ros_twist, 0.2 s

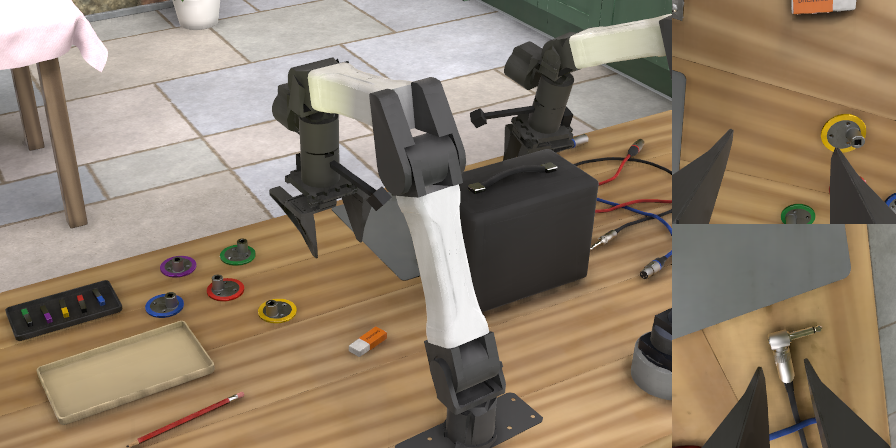R 544 -170 42, 25 -1 -97, 95 -17 25, 31. L 397 294 116, 2 0 -100, 0 100 0, 75. Camera -696 940 924, 73 -43 -52, -52 -85 -2

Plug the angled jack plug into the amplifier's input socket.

right_twist: {linear: {x: 0.016, y: 0.003, z: -0.049}, angular: {x: 0.00, y: -0.01, z: 0.00}}
right_gripper: {position: 0.031}
left_twist: {linear: {x: 0.000, y: 0.000, z: 0.000}, angular: {x: 0.00, y: 0.00, z: 0.00}}
left_gripper: {position: 0.075}
